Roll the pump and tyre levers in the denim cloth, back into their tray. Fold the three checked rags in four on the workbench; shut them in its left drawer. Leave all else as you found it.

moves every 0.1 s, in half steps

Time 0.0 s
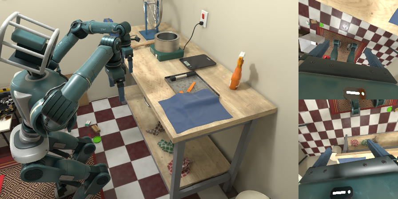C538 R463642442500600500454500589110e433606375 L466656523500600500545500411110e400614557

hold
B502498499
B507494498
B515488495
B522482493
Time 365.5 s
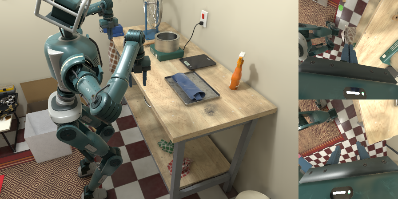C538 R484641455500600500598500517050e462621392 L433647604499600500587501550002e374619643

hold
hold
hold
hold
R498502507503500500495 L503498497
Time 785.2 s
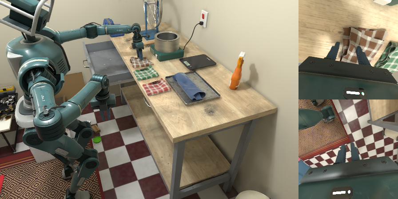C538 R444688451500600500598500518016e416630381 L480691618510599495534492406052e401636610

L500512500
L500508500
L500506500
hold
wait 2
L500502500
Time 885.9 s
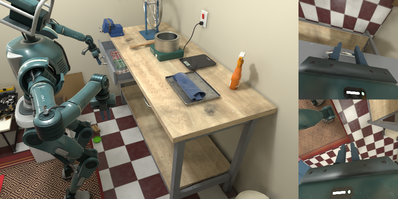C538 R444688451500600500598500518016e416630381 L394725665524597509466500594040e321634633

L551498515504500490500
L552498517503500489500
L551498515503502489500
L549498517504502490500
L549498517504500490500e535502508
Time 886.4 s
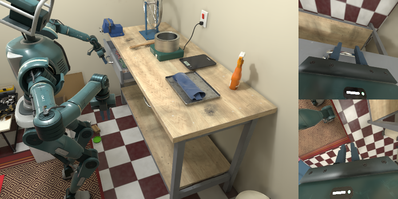C538 R444687451500600500598500518016e416630381 L406725670532594512466500594040e329637635

L551498515504500490500
L552498517504502490500
L549498517503502489500
L548498515503500489500
L541498514503500492500
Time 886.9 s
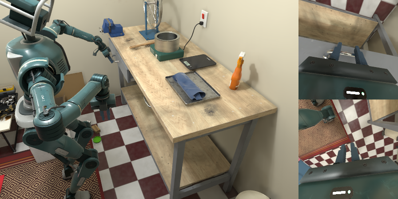C538 R444687451500600500598500518016e416630381 L418725674540591514465500594040e338638636

L534498509503502494500
L527498508
L527498508502500496500
L524498508502500496500
L523498506
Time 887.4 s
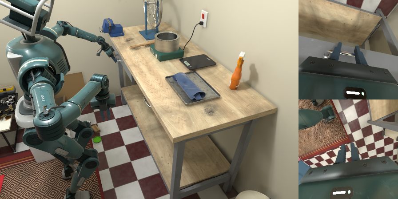C538 R444688451500600500598500518016e416630381 L425725676543589516465500594040e344640636

L517498503503502497500
L511498503
hold
hold
hold
L506498500
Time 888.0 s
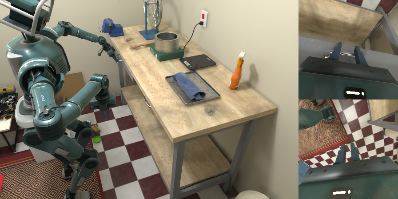C538 R444688451500600500598500518016e416630381 L427725677544588516466500594040e346641635

L508496500
L513496502499500499500
L516496502
L517496500
L516494502501500499500
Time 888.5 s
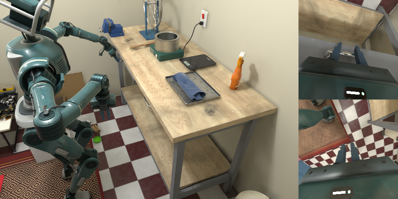C538 R444687452500600500598500518016e416630381 L430725678544588516465500594040e348641635

L514494500
L508496500
hold
hold
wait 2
L501500501
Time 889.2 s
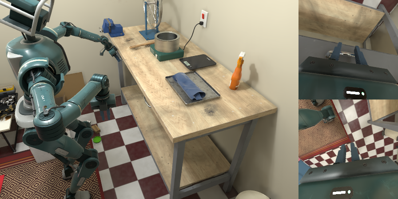C538 R444688451500600500598500518016e416630381 L432725678545588516466500594040e349642635

hold
L504500502
L504500502
hold
hold
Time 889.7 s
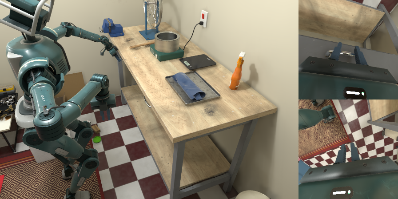C538 R444688451500600500598500518016e416630381 L432725678545588516465500594040e350642635

L503500500
hold
L503500500
L504500502
hold
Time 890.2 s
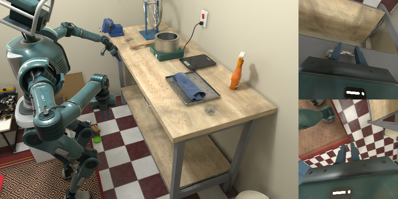C538 R444688451500600500598500518016e416630381 L433725679545588516466500594040e351642635

hold
L501500501
hold
L504500502
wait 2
L507500502
hold
L508498503
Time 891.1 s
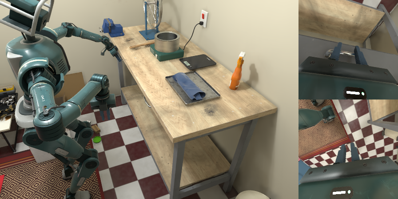C538 R444688451500600500598500518016e416630381 L433725679544588516465500594040e352642635

L510498502
hold
hold
L507498502501502499540
L504496499501502499540
L497496500500500497540
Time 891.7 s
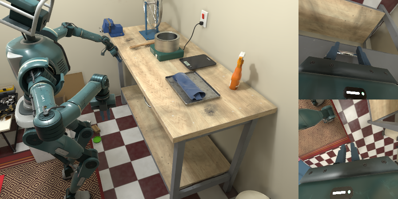C538 R444688451500600500598500518016e416630381 L434725678544588516466500594058e352642635

L487496501500500497540
L479498495500500500540
L478500488500500500538
L476498490
L476498490
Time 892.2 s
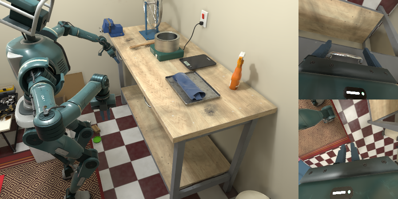C538 R444688451500600500598500518016e416630381 L429724677545588516465500594099e346641635

L472496488501500499500
L468492487502500496500
L465490484502500493500
L466490482
L471492484502500496500
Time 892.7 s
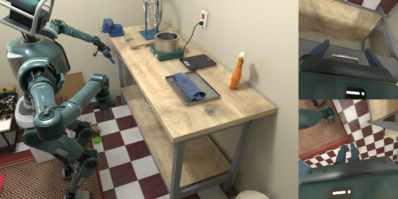C538 R444688451500600500598500518016e416630381 L419722672548586518465500594110e334638635

L476492487502500496500
L480494491
L489496494500502497500
hold
L499500499500500500500
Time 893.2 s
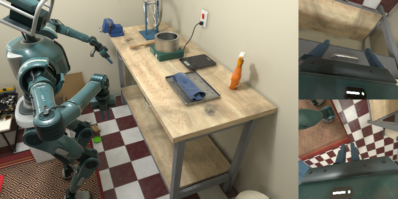C538 R444688451500600500598500518016e416630381 L415721670551584518466500594110e328636635

hold
hold
R500500500500500500540 L494496494500500503500
R500500500500500500540 L489492488498500504500
R500500500500500500540 L482484478497500508500
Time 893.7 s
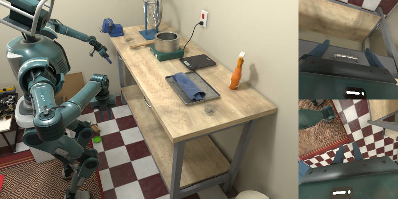C538 R444688451500600500598500518031e416630381 L413720668548586518465500594110e327636634

R500500500500500500540 L474478467495500513500
R500500500500500500540 L468474458495500513500
R500500500500500500540 L464472454494500514500
R500500500500500500540 L466468453493500515500
R500500500500500500540 L468468450493500515500
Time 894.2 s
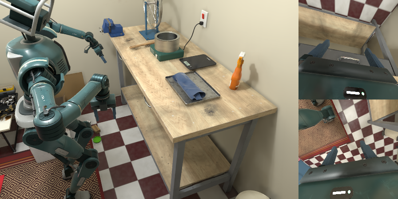C538 R444688451500600500598500518076e417630381 L404712656536592513465500594110e318633632

R500500500500500500539 L474466444494500514500
L479464440494500514500
L484460435494500514500
L489460433494500514500
L491460433494500514500
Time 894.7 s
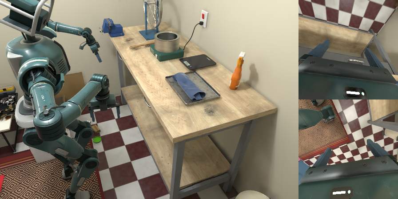C538 R444688451500600500598500518110e417630381 L399701639524597509465500594110e313631630

L491460433494500514500
L491460433494502514500
L491460433494502514500
L493464438495500513500
L493468446496500510500
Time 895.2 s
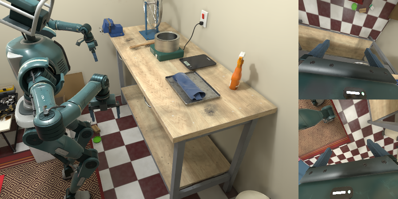C538 R444688451500600500598500518110e417630381 L397691623513599505465500594110e316631631

L494478462496500507500
L498486477497500506500
L500494489
hold
L500500500
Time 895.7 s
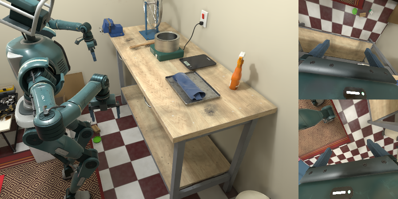C538 R444688451500600500598500518110e417630381 L396687617509600503465500594110e318631632

hold
hold
hold
hold
hold
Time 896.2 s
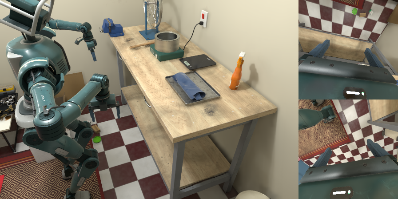C538 R444688451500600500598500518110e417630381 L396687617509600503465500594110e318631632

done
